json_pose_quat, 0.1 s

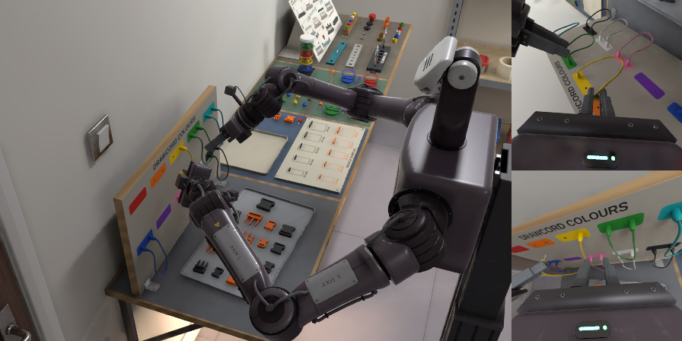R 664 -131 285, 69 25 -68, 5 -95 -30, 24. L 675 12 281, 61 -69 -39, 13 57 -81, 11. Base. Camera 77 1091 1276, 27 -73 -63, -94 -35 0
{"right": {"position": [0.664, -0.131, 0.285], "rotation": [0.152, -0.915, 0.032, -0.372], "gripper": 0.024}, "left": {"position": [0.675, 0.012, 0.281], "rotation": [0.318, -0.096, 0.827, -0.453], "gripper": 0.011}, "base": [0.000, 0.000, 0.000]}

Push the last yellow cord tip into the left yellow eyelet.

{"right": {"position": [0.636, -0.161, 0.257], "rotation": [0.122, -0.928, -0.017, -0.352]}, "left": {"position": [0.678, -0.022, 0.281], "rotation": [0.341, -0.148, 0.816, -0.442], "gripper": 0.000}}
